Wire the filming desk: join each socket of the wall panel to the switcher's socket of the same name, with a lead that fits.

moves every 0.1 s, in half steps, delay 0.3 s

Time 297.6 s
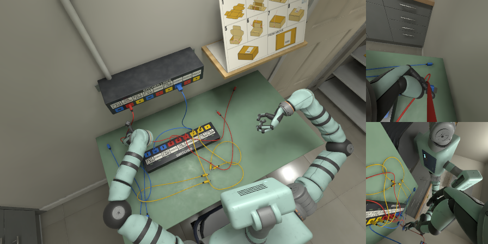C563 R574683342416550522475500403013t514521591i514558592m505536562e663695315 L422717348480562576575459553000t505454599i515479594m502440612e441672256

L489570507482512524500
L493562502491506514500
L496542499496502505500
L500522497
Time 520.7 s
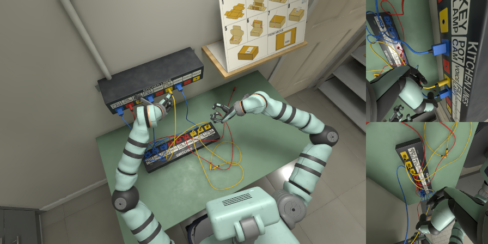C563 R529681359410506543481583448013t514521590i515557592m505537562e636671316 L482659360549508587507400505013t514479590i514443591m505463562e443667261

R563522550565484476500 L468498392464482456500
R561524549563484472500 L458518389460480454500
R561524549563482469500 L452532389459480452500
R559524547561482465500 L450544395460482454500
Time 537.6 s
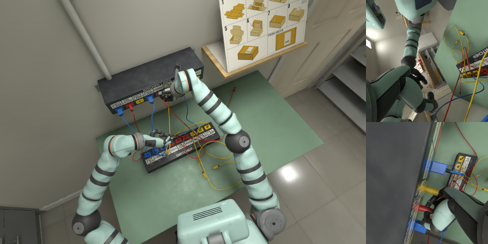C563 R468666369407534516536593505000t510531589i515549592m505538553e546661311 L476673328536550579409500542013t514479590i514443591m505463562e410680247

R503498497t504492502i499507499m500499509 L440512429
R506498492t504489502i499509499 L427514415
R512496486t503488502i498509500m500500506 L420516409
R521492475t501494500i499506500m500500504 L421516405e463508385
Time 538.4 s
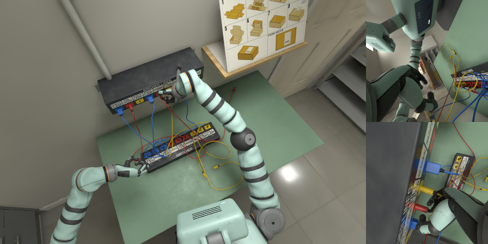C563 R472664365408534516536593505015t515520591i514560591m505537564e555661314 L449679296536550579409500541013t514479590i514443591m505463562e394685210

R571434450478514513500 L435512425499500502500
R583440447467518517500 L454506446
R594452443458524519500 L474502465
R602474444448528519500 L490502484
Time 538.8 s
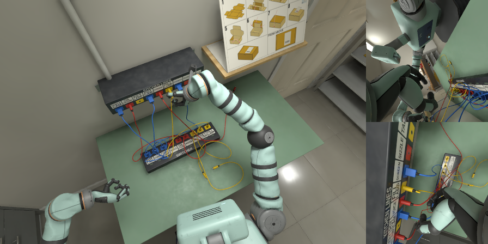C563 R485653354407531520530595495013t514521590i514558591m505537563e570657314 L433683277536549579409500541013t514479590i514443591m505463562e397678184

R606498445442528516500
R605522447439528514500 L501498498
R601542449436526511500 L501496498
R594558453433526509500
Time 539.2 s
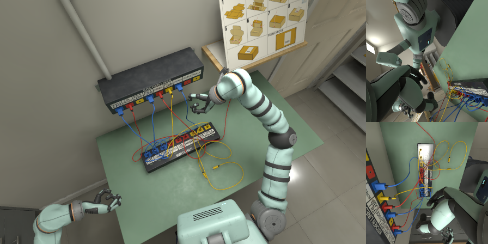C563 R506647343408527529512589456013t515522590i514558591m505537563e591660314 L429684272536550579409500541013t514479590i514443591m505463562e400675179

R587570458431524507500e603550458
R578580463431522507500
R567582467431522505500
R555580475435518503500
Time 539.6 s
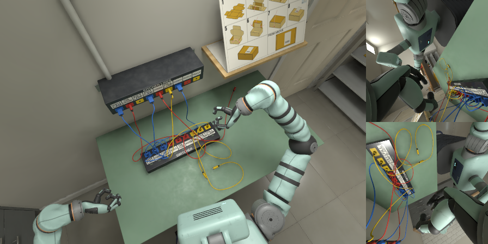C563 R527660333412536533493557418013t515522590i514558591m505537563e615672308 L429683273536550579409500541013t514479590i514443591m505463562e400675179

R544572482441516502500
R530554486457512501500
R518532491473506501500
R509514495
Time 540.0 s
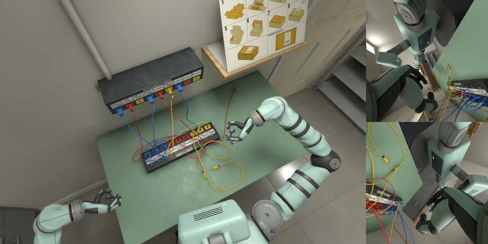C563 R540678327416547526477512403013t515522590i514558591m505537563e631676293 L429683273536550579409500541013t514479590i514443591m505463562e400675179

R503502497496500499500
hold
hold
hold
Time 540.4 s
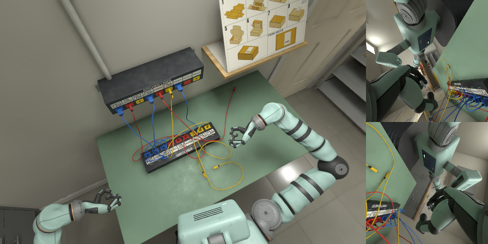C563 R542683326416550522474500403013t515522590i514558591m505537563e633676290 L429683273536550579409500541013t514479590i514443591m505463562e400675179

R501498498 B500496500
B501488500
B502478500
B503470500
B504463500
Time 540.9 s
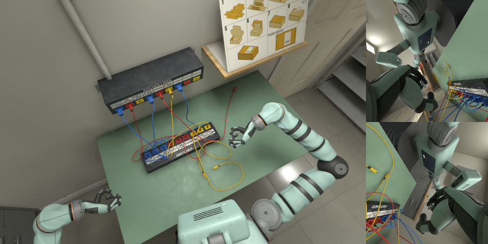C563 R543683326417551522475500403013t515522590i514558591m505537563e635676291 L429684273536550579409500542013t514479590i514443591m505463562e402675180

B505455500
B505449500
B506444500
B506439500
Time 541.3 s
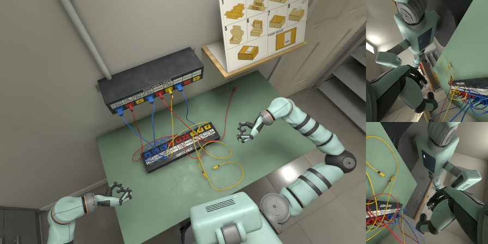C563 R556683334417551522474500403013t515522590i514558591m505537563e649676300 L442684281536550579409500542013t514479590i514443591m505463562e416675189

B506436500
B506434500
B507433500
B507433500
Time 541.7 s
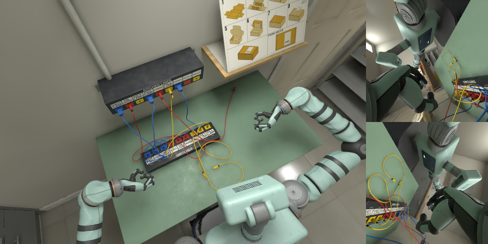C563 R578683347417551522475500403013t515522590i514558591m505537563e672676313 L465684294536550579409500541013t514479590i514443591m505463562e439675202

B507434499
B506437499
B506440500
B505444500
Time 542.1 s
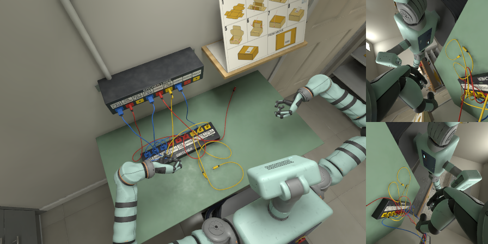C563 R604683363416550522475500403013t515522590i514558591m505537563e698676329 L491684309536550579409500541013t514479590i514443591m505463562e465675218

B505450500
B504457500
B504465500
B503472500
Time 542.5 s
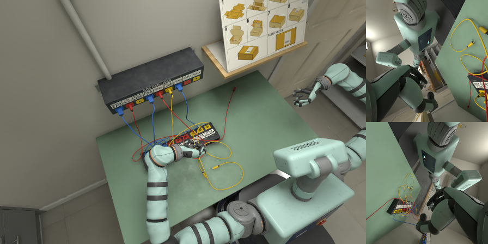C563 R628684376416550522474500403013t515522590i514558591m505537563e720676341 L514683323536550579409500542013t514479590i514443591m505463562e487675231

B502480500
B501489500
hold
hold
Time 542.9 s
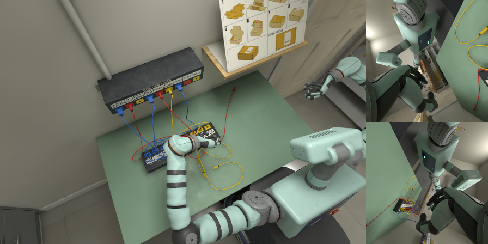C563 R640684384416550522474500403013t515522590i514558591m505537563e732676348 L527683331536550579409500542013t514479590i514443591m505463562e498675237

hold
hold
hold
hold
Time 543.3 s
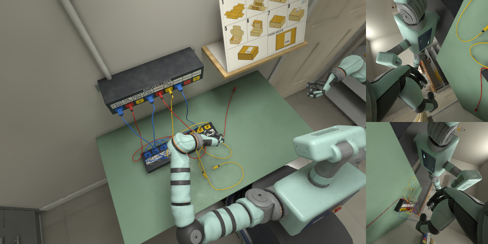C563 R641683384417551522474500403013t515522590i514558591m505537563e732676349 L528684331536550579409500542013t514479590i514443591m505463562e499675238

hold
hold
L501492496494504500500
L504486495487506503500
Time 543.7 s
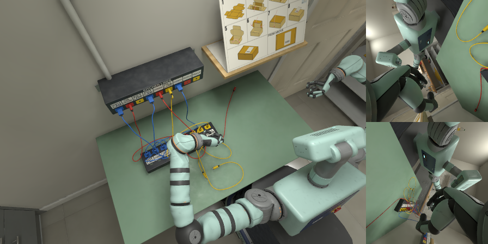C563 R642683385416550522474500403013t515522590i514558591m505537563e732676349 L528683331536550579409500542013t514479590i514443591m505463562e499675238

L508478496476510503500
L512474495468516504500
L516476493461522509500
L521480491456524512500
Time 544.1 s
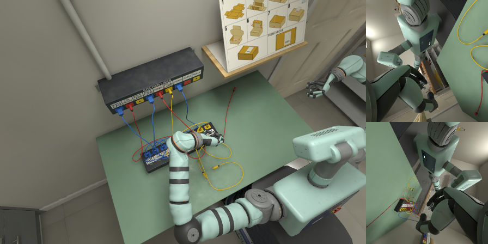C563 R641683384417550522474500403013t515522590i514558591m505537563e732676349 L529682331538556574411502545013t514479590i514443591m505463562e496679244

L526488491452526517500
L529498488451528521500
L531510484451528527500
L534522484454528530500
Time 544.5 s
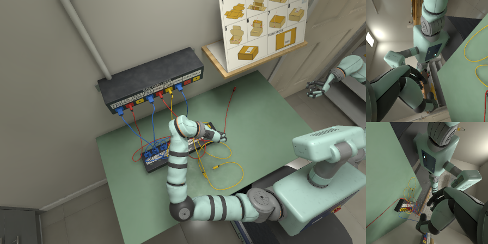C563 R641683385417551522474500403013t515522590i514558591m505537563e732676349 L532678328543578545419512557013t514479590i514443591m505463562e493682266

L531530484460528532500
Re496502505 L528536485465526533500e521472544
L528540485469524534500e524460531
L528548485473522535500e528450526
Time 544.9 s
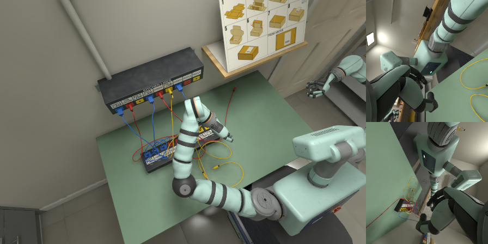C563 R641683385417551522474500403013t515522590i514558591m505537563e732676348 L539683325530595505429519568013t514479590i514443591m505463562e496679281

L527560483475524542500e531456534
L527574483474526549500e537464546
L527590483476528556500e545472561
L525602479480528559500e547490571
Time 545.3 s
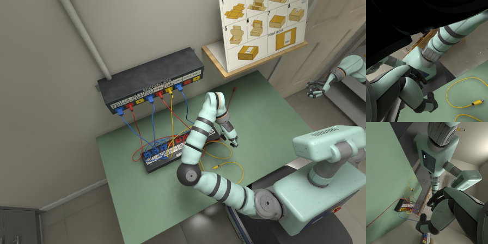C563 R642684384417551522474500403013t515522590i514558591m505537563e732676349 L544693321501598478437518576013t514479590i514443591m505463562e502670288

L518610481485526555500e552504578
L510610482492522550500e545530577
L501598483496516536500
L496582486499510520500
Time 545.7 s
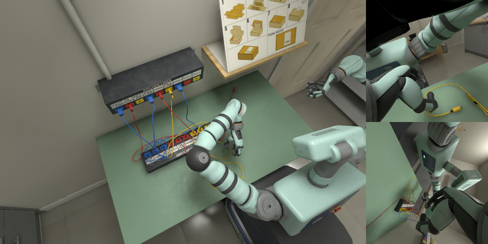C563 R642683385417550522474500403013t515522590i514558591m505537563e732676348 L548714317455582466450508586013t514479590i514443591m505463562e513667303

L494554492501504508500
L494530495
L497512495
hold
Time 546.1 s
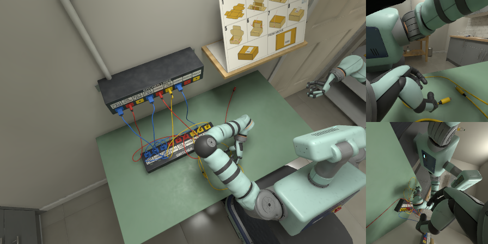C563 R642684385417550522474500403013t515522590i514558591m505537563e732676348 L547735315432567469459500591013t514479590i514443591m505463562e516677313

hold
hold
hold
hold
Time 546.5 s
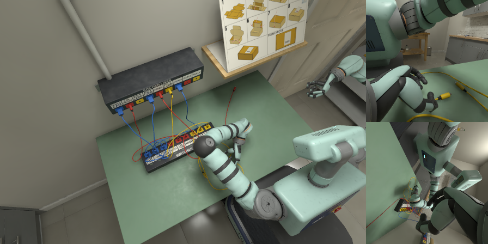C563 R642683385416550522474500403013t515522590i514558591m505537563e732676348 L547737314432567469459500591013t514479590i514443591m505463562e516679313

L498498499
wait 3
L491502492
L481510489
L469520484
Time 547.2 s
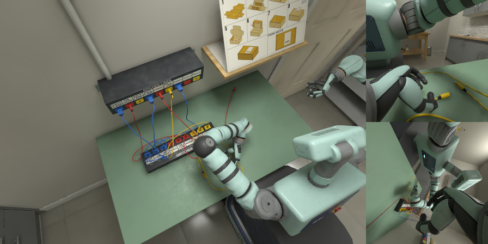C563 R642683385416550522474500403013t515522590i514558591m505537563e732676348 L547738315432567469458500591013t514479590i514443591m505463562e516679313

L460528479
L458532478
L461530481
L472528487
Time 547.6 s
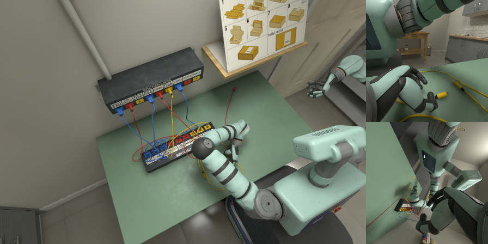C563 R642683385416550522474500403013t515522590i514558591m505537563e732676348 L542741312432567469458500591013t514479590i514443591m505463562e512680309

L484524491
L492516494
L497508495
hold
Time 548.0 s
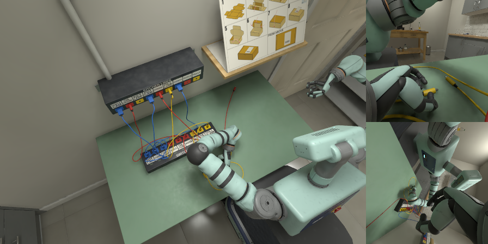C563 R642683385416550522474500403013t515522590i514558591m505537563e732676348 L534748309432567469458500591013t514479590i514443591m505463562e508683306

hold
L498500499t500498500i500502500
Lt500496500i500505500
Lt500501500
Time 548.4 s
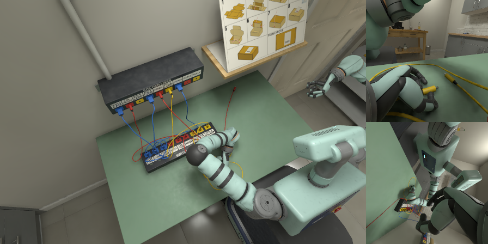C563 R642683385416550522474500403013t515522590i514558591m505537563e732676348 L534750309432567469458500591013t514479590i514443591m505463562e508684306

Li500504500
Li500504500
Li500504500
Li500504500
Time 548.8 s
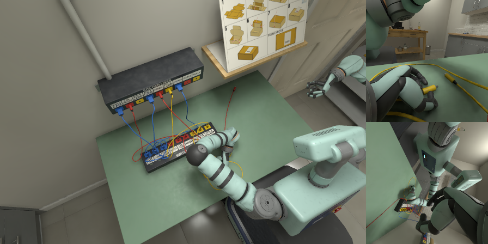C563 R642683385416550522474500403013t515522590i514558591m505537563e732676348 L534750309432567469458500591011t515478590i515447591m505463562e508684306

Li500504500
Li500504500
Li500504500
Li500504500
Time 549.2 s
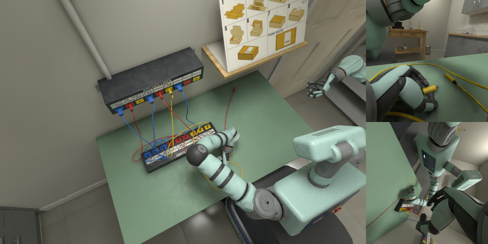C563 R642683385416550522474500403013t515522590i514558591m505537563e732676348 L534750309432567469458500591009t515479590i515451591m505463562e508684306

Li500504500
Lt500493498i501506497m500500499
Lt501485495i503511492m500500497
Lt501482493i503513490
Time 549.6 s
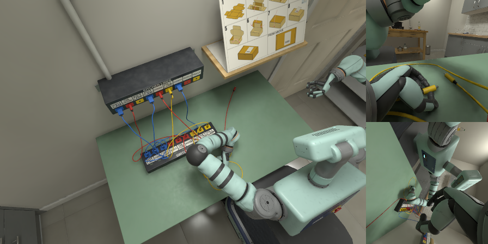C563 R642683385416550522474500403013t515522590i514558591m505537563e732676348 L534750309432567469459500591007t515479590i516455592m505463562e508684306

Lt500487495i502510493
Lt501487494i503512491m500500497
Lt501486492i503513489
Lt501484491i504515488
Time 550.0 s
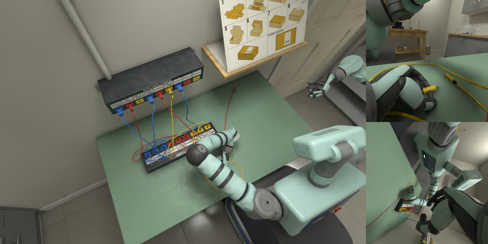C563 R642683385416550522474500403013t515522590i514558591m505537563e732676348 L534750309432567469459500591004t515475590i516456591m505462560e508684306

Lt501483490i504516487m500500498
Lm500500498
hold
hold
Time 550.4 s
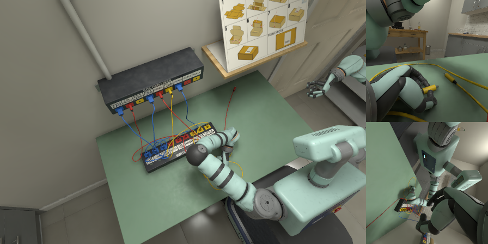C563 R642683385416550522474500403013t515522590i514558591m505537563e732676348 L534750309432567469459500591004t515475591i516456592m505461558e508684306

L498492496t501484490m500500498
L498482496
L500464497501500498500t501486492i504515488m500500498
L502444494504500495500t500491494i503513490m500500498
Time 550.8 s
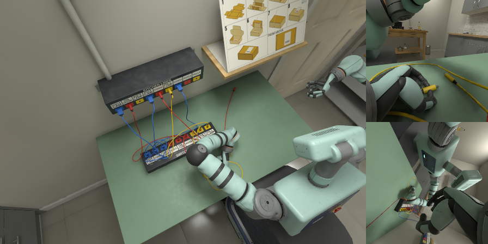C563 R642683385416550522474500403013t515522590i514558591m505537563e732676348 L534750309432567469459500591004t515474591i516455592m505461557e508684306

L506426487509504486500
R498496496 L510412482516510477500t500493496i503511492m500501498
R485496493 L514402478528518466500t500491494i503513490
R468494489 L515398479536524457500t500489494i503514489
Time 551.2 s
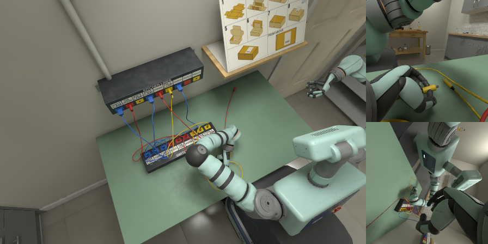C563 R642683385416550522474500403013t515522590i514558591m505537563e732676348 L534741308435570471459499591004t515474590i516455592m506461554e507675300

R443490484 L513398487539528457500t501487492i504516487
R420488477 L508400499540532458500t501485491i504517486
R403488473 L503402515545534462500
R391486471 L498402530547538466500
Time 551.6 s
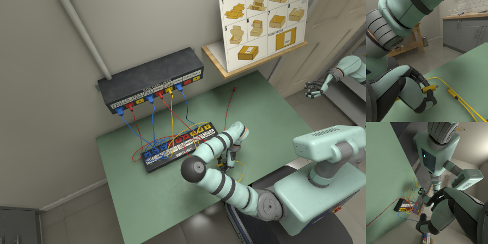C563 R637683383417550522474500403013t515522590i514558591m505537563e730677353 L538720305455589499472486595003t515474590i516455592m506462553e502663278

R387486470 L494406545549540473500
R386484467 L488412558551540477500
R388484469 L482418571551540483500
R388484469 L479422581550538490500
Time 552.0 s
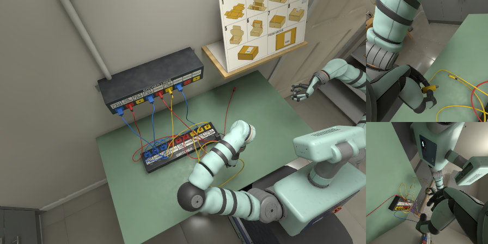C563 R614681378417551522475500403013t515522590i514558591m505537563e716679367 L539699311486590540490458590003t515474590i516455592m506462553e501661260

R388486469 L474432590549536494500
R388486469 L469440596548532499500
R388486469 L465448601546528502500e500500518
R389484470 L464456603544526503500e501500524
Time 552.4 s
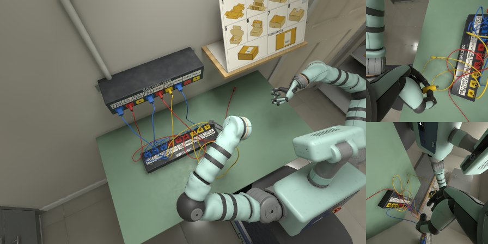C563 R589678371417551522475500403013t515522590i514558591m505537563e695677378 L536681329512569571508428569003t515474590i516455592m506462553e500661258

R391484468 L462462604542522506500
R391486468 L459470604536518510500
R400488473 L458482600528512508500
R414488478 L460492592519508505500
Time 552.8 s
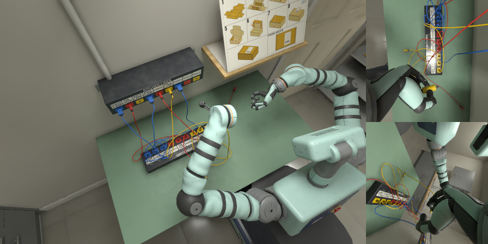C563 R564675364417551521475500403013t515522590i514558591m505537563e671671380 L528670352529544585521410539003t515474590i516455592m506462553e501661264

R440490481 L466498578
R465492489 L474500565504500501500
R487494494 L485500545
L492502525
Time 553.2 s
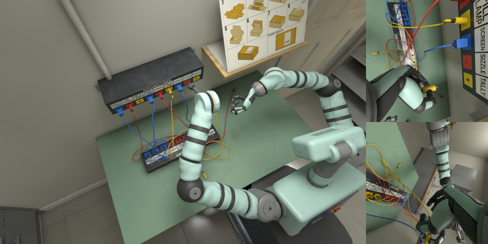C563 R543674359417551521475500403013t515522590i514558591m505537563e652669376 L519666373536530588528406521003t515474590i516455592m506462553e502662276

R503496497502500501500 L497500510t501487492i504516487
Lt501491495i503513491m500500499
Lt500496497i502509494
hold
